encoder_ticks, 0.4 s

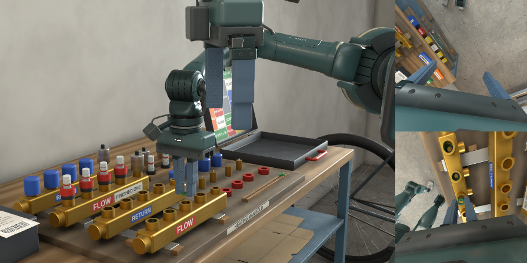R joints 105 40 -112 99 -81 76 10, 476 -189 114, 0 0 -100, 71 -70 0, 17. L joints 134 33 -119 74 -55 98 -146, 504 230 362, 0 0 -100, 0 100 0, 110. Torso joints 421. Base. Camera 660 817 480, -20 -95 -24, -98 20 0
3237,2508,771,3170,1127,2914,2159,17,3572,2423,695,2891,1420,3165,391,110,421,0,0,2048

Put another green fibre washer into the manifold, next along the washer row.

3226,2509,767,3169,1117,2904,2158,14,3571,2423,695,2891,1420,3165,391,110,421,0,0,2048
